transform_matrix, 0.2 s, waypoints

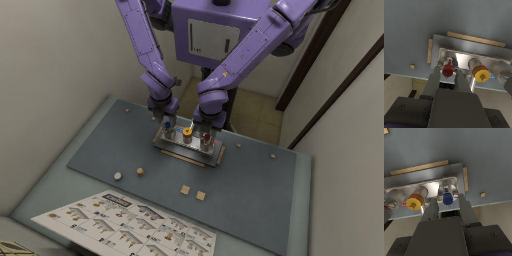R 447 -58 150, 0 0 -100, 2 -100 0, 43. L 441 103 149, 1 0 -100, 3 -100 0, 32. Base. Camera 798 199 744, -50 -22 -83, -38 92 -2
right matrix: 1.000 0.021 0.001 0.447 0.021 -1.000 0.001 -0.058 0.001 -0.001 -1.000 0.150; gripper: 0.043
left matrix: 1.000 0.027 0.006 0.441 0.027 -1.000 -0.004 0.103 0.006 0.005 -1.000 0.149; gripper: 0.032
base: 0.000 0.000 0.000

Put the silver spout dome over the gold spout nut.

right matrix: 1.000 0.015 -0.003 0.470 0.015 -1.000 0.001 -0.071 -0.003 -0.001 -1.000 0.162
left matrix: 1.000 0.012 -0.003 0.439 0.012 -1.000 -0.003 0.119 -0.003 0.003 -1.000 0.172; gripper: 0.060
